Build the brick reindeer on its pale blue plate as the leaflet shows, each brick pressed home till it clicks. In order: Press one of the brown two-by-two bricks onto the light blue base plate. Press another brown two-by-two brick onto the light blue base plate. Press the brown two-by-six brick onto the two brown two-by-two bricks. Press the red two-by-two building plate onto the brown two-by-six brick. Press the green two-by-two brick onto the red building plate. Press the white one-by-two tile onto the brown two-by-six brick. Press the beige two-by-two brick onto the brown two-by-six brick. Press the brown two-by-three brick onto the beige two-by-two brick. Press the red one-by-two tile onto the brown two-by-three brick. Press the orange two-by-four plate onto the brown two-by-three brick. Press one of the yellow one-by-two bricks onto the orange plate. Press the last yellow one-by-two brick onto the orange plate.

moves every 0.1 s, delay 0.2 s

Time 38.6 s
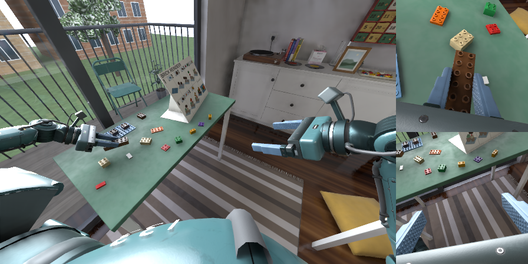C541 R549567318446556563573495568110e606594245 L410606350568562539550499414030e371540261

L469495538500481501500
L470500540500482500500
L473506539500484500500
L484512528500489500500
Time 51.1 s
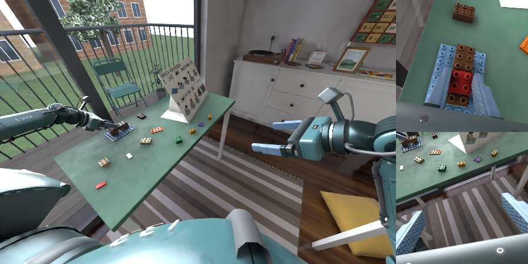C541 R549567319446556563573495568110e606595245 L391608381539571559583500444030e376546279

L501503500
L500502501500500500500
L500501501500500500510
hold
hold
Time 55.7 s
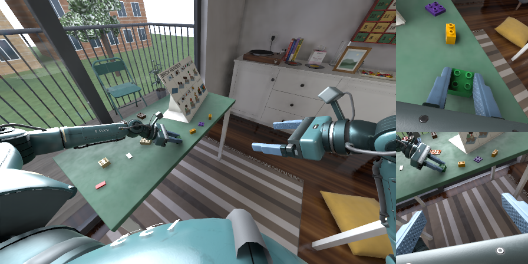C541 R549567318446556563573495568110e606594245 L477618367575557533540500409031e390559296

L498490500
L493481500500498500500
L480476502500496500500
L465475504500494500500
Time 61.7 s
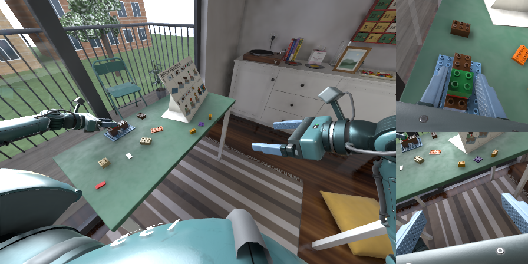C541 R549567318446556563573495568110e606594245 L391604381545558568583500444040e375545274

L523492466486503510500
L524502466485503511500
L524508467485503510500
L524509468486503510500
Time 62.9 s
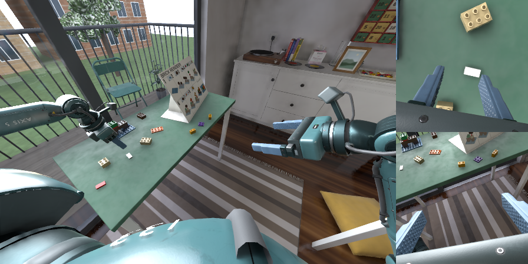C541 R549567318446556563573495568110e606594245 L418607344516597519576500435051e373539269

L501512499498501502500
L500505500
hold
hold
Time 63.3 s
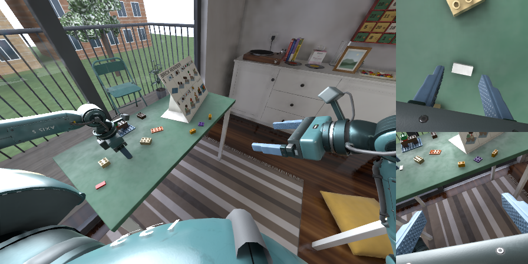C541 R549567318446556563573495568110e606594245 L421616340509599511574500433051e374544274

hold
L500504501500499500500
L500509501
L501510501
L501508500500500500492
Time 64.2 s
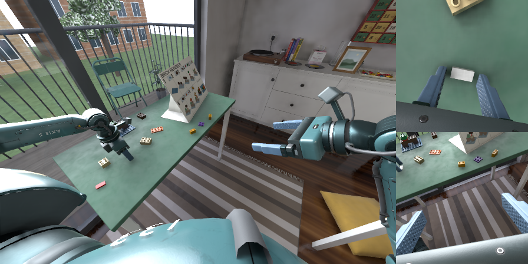C541 R549567318446556563573495568110e606594245 L421620341509599510575500434043e375546276

L500500500500500500460
L500500500500500500460
L500500500500500500466
hold
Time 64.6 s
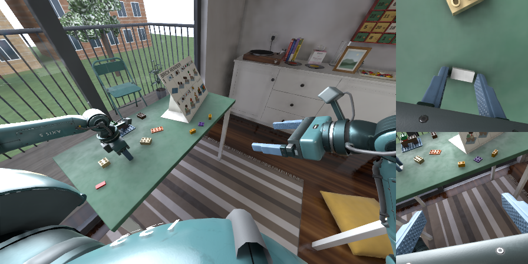C541 R549567318446556563573495568110e606594245 L421620341509599510575500434034e375546276

L500498500
L498490501
L495480504500499500500
L484474515500497500500
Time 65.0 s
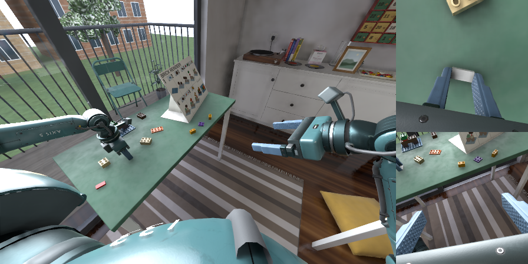C541 R549567318446556563573495568110e606594245 L421620341509599510575500434031e375546276

L471473526500496500500
L462479534500496500500
L459485536500496500500
L459488537500496500500
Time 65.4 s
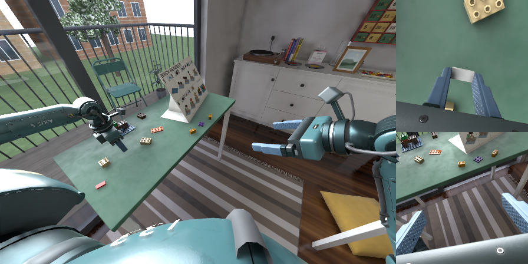C541 R549567318446556563573495568110e606594245 L414610346509599511577500436031e375544275

L459489537500496501500
L459491538501496501500
L462495535501496501500e516507526
L474504524
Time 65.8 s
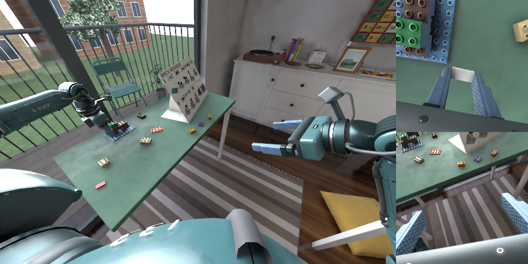C541 R549567318446556563573495568110e606594245 L397604362509599510581499441031e378548282

L487510513
L495510505500499501500
L498505502
hold
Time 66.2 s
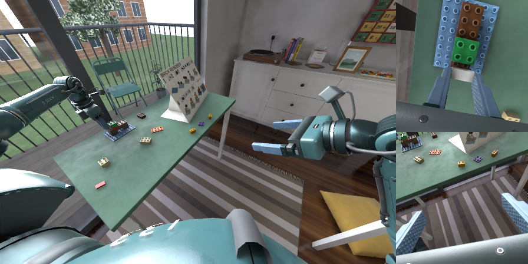C541 R549567318446556563573495568110e606594245 L385605372509599511583499444031e384551291

hold
hold
L502501502
L503502504
L503502504
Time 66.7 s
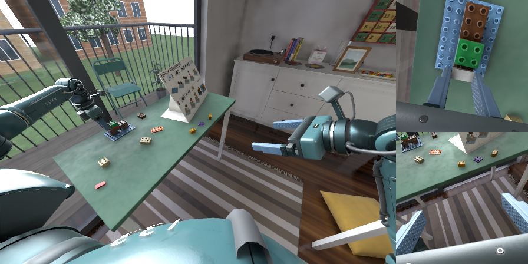C541 R549567318446556563573495568110e606594245 L385606372508599511583499445031e384551292

L502502502
L501503501
L501504501
hold
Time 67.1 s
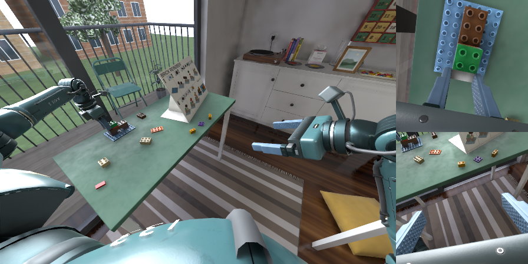C541 R549567318446556563573495568110e606594245 L386607374508599511583499445031e385552293

L502501500
L501500501
L499500502
L498501500
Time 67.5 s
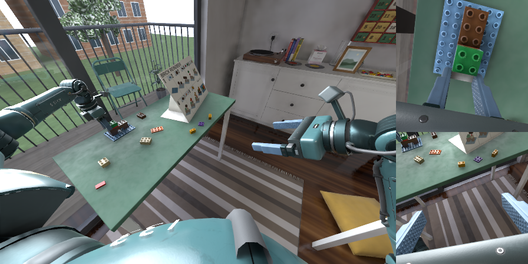C541 R549567318446556563573495568110e606594245 L387608374508599511583500445031e386552293

L498501498
L499500497
L501500498
L501501500
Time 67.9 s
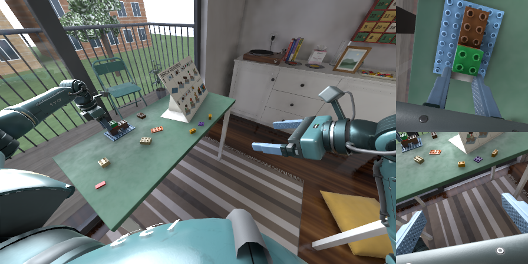C541 R549567318446556563573495568110e606594245 L386608374508599511583500445031e385552293

L500501502
L500503501
L500505500
L500508499499500501500
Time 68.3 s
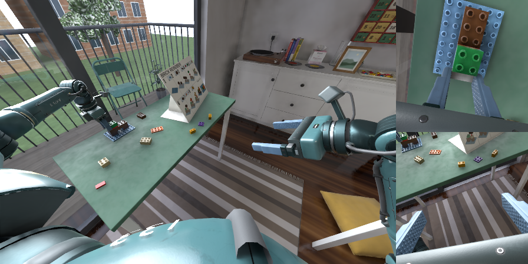C541 R549567318446556563573495568110e606594245 L386608374508599511583499445031e385552293

L500509499
L500508499
hold
hold
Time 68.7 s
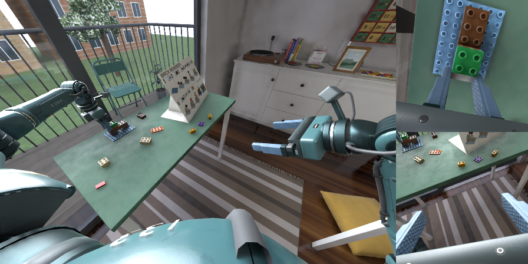C541 R549567319446556563573495568110e606594246 L386609374508599511583500445031e385553293

L500506499
L500503500
L500502500500500500500
L500501500500500500510
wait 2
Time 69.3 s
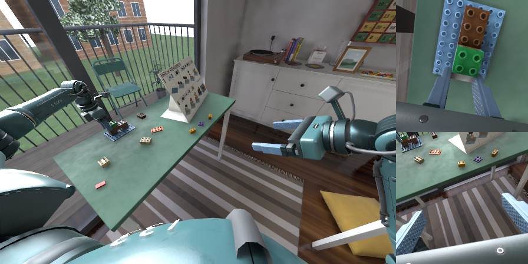C541 R549567318446556563573495568110e606594245 L386609374508599511583500445031e385553293

hold
L501499500
L501492498502500498500
L501484493505500497511
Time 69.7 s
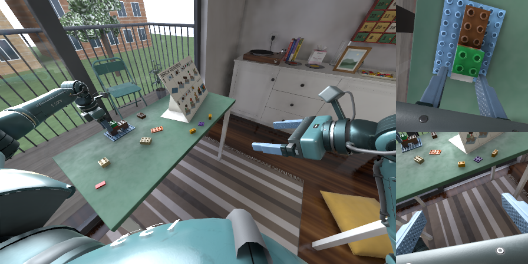C541 R549567318446556563573495568110e606594245 L386609374507599511583500445041e386553293

L503483481509501494500
L507487469512501491500
L509492463514501490500
L510496462514502490500
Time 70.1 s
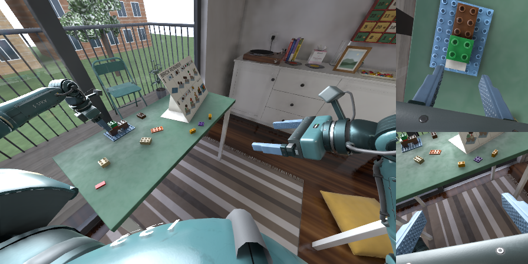C541 R549567318446556563573495568110e606594245 L387604369514597520583500444052e380549286

L509499464513502489500
L508499465513501489500
L507499466514501489500
L507499466514501490500
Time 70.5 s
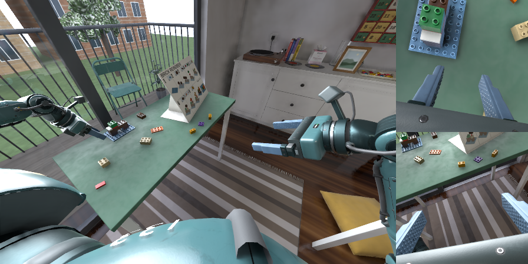C541 R549567318446556563573495568110e606594245 L392602353528588539581500442052e371534263

L507500466514501490500
L509502465513502489500
L510510468513502490500
L511518474512502491500
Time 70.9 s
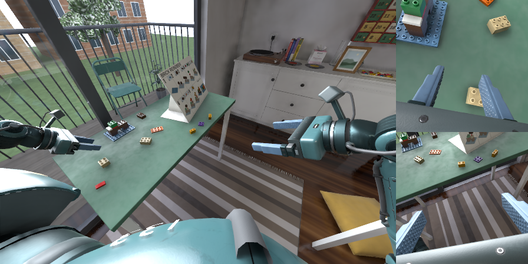C541 R549567318446556563573495568110e606594245 L395602339540573555581501441052e371526245

L510520486508502493500
L506517496505501496500
L502511501502501498500
L501505501
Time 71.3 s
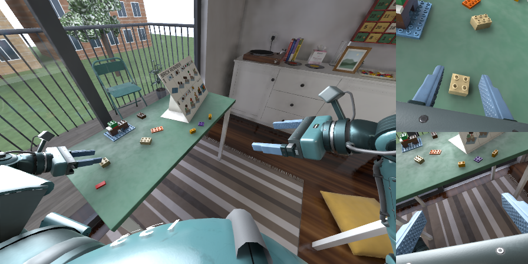C541 R549567318446556563573495568110e606594245 L399608330549559564579500439052e372537230

hold
hold
hold
L501503501
L502507502
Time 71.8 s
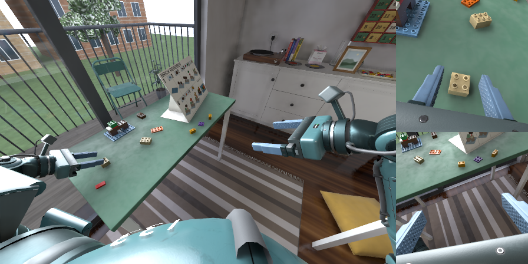C541 R549567318446556563573495568110e606594245 L399610330550557565579500439052e371540231

L503513503500499500500
L504516504
L503513503
L501507502500500501492
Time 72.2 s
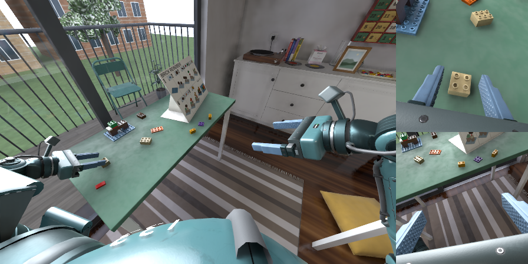C541 R549567318446556563573495568110e606594245 L400613331550557565579500439052e371542232

L501503501
L501502500500500500500
hold
hold
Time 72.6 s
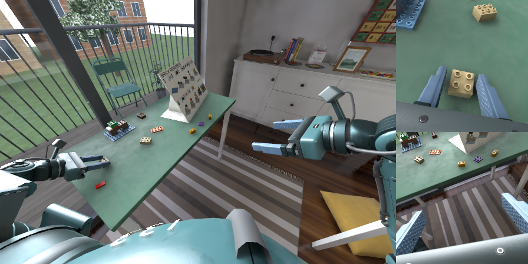C541 R549567318446556563573495568110e606594245 L401617332549558565579500439044e371544234

hold
L500500500500500500460
L500500500500500500460
L500500500500500500460
hold
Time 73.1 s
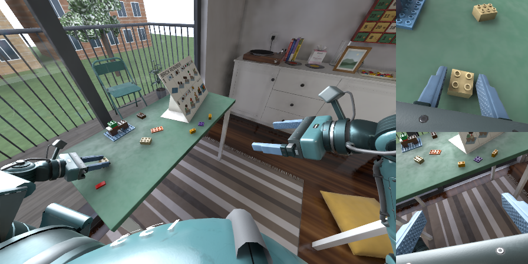C541 R549567318446556563573495568110e606594245 L401618332550557565579500439041e371544234

hold
hold
L500495500
L499486499e501495495
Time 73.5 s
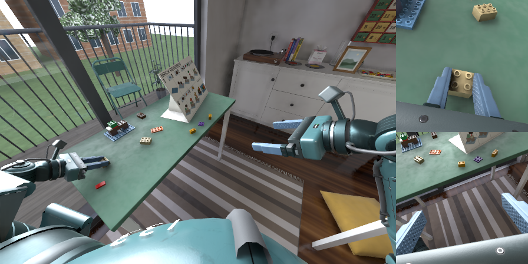C541 R549567318446556563573495568110e606594245 L401618332550557565580500439030e371544234

L499474499
L499461501500499500500
L499461512
L499472529500499500500
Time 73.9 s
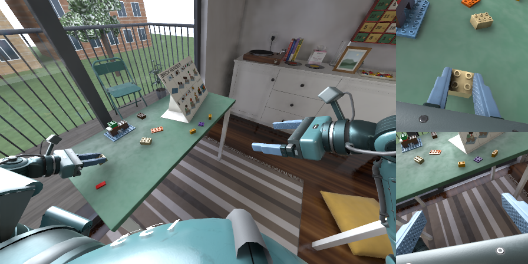C541 R549567318446556563573495568110e606594245 L401610332549558565580500440030e371542232

L498485544500499499500
L498491550500498499500
L498493550
L498495550501498501500
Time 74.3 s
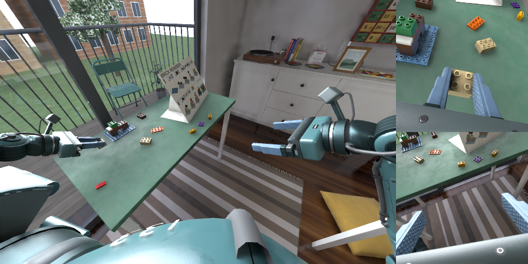C541 R549567318446556563573495568110e606594245 L400599348549557566581499441030e370536244

L498495550501498501500
L498495550500498501500
L498495550500498500500
L497495550500498500500
